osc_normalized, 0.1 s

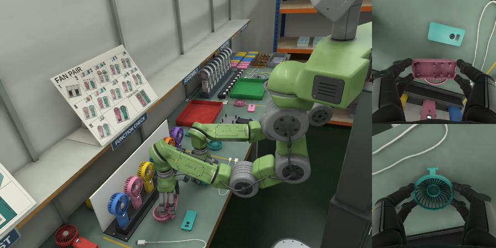R 470 174 30, 0 -1 -100, -8 100 -1, 70, tips 19 -44 146, 18 42 146, -18 40 146, -18 -42 146. L 435 403 81, 0 -1 -100, -62 79 0, 87, tips 18 52 147, 18 -51 147, -18 -51 147, -18 52 146. Base. Camera -228 852 913, 65 -56 -51, -70 -71 -10

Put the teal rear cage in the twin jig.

[0.000, -0.002, 0.019, 0.000, 0.000, 0.000, 0.12, 0.000, 0.000, 0.000, 0.000, 0.000, 0.000, 0.000, 0.000, 0.000, 0.000, 0.000, 0.000, 0.000, 0.000, 0.000, 0.000, 0.000, 0.000, -0.15, 0.000, 0.000, 0.000, 0.000, 0.000, 0.000, 0.000, 0.000, 0.000, 0.000, 0.000, 0.000, 0.000, 0.000, 0.000]
